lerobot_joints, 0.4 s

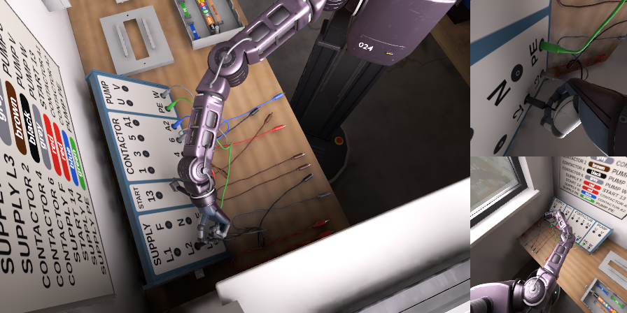R joints 68 40 -80 48 -51 36 -3, 705 -251 137, 97 14 -21, -24 69 -68, 0, tips 14 33 89, 16 45 90, 6 37 57, -8 34 51, -18 33 46. Torso joints 745. Base. Camera 750 -201 958, -33 -7 -94, -32 95 4
{"j1.pos": 68.4, "j2.pos": 40.1, "j3.pos": -80.2, "j4.pos": 47.8, "j5.pos": -51.0, "j6.pos": 35.9, "j7.pos": -3.1, "grip.pos": 0, "thumb_x.pos": 14.5, "thumb_y.pos": 32.9, "thumb_z.pos": 88.7, "index_x.pos": 15.9, "index_y.pos": 45.1, "index_z.pos": 90.5, "middle_x.pos": 5.8, "middle_y.pos": 36.5, "middle_z.pos": 56.8, "ring_x.pos": -8.4, "ring_y.pos": 33.6, "ring_z.pos": 51.2, "little_x.pos": -17.6, "little_y.pos": 33.5, "little_z.pos": 46.2, "t1.pos": 744.9, "forward.pos": 0.0, "left.pos": 0.0, "turn_left.pos": 0.0}

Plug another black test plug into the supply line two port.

{"j1.pos": 67.7, "j2.pos": 34.9, "j3.pos": -76.6, "j4.pos": 34.2, "j5.pos": -48.5, "j6.pos": 41.8, "j7.pos": -11.2, "grip.pos": 0, "thumb_x.pos": 19.5, "thumb_y.pos": 56.5, "thumb_z.pos": 70.0, "index_x.pos": 21.9, "index_y.pos": 20.5, "index_z.pos": 69.6, "middle_x.pos": 5.8, "middle_y.pos": 36.5, "middle_z.pos": 54.7, "ring_x.pos": -8.4, "ring_y.pos": 34.5, "ring_z.pos": 48.6, "little_x.pos": -17.8, "little_y.pos": 34.3, "little_z.pos": 43.5, "t1.pos": 744.3, "forward.pos": 0.0, "left.pos": 0.1, "turn_left.pos": 0.0}
